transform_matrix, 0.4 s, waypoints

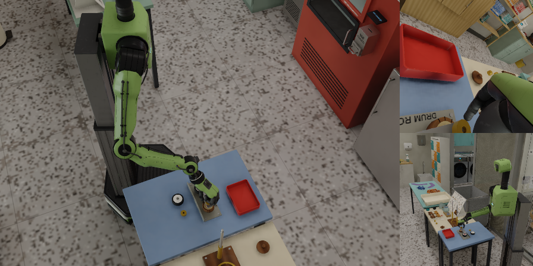R 363 -464 79, -10 -22 -97, 91 -42 0, 23, tips 15 20 124, 15 74 126, 7 43 74, -10 40 66. Base. Camera 302 -1341 1882, 1 57 -82, 100 -2 0
matrix: 0.403 0.909 -0.104 0.363 0.882 -0.416 -0.221 -0.464 -0.244 -0.003 -0.970 0.079; gripper: 0.023; thumb: 0.015 0.020 0.124; index: 0.015 0.074 0.126; middle: 0.007 0.043 0.074; ring: -0.010 0.040 0.066
base: 0.000 0.000 0.000

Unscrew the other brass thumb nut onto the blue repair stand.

matrix: 0.404 0.909 -0.104 0.353 0.881 -0.417 -0.223 -0.453 -0.246 -0.001 -0.969 0.079; gripper: 0.017; thumb: 0.015 0.025 0.124; index: 0.015 0.068 0.125; middle: 0.007 0.044 0.073
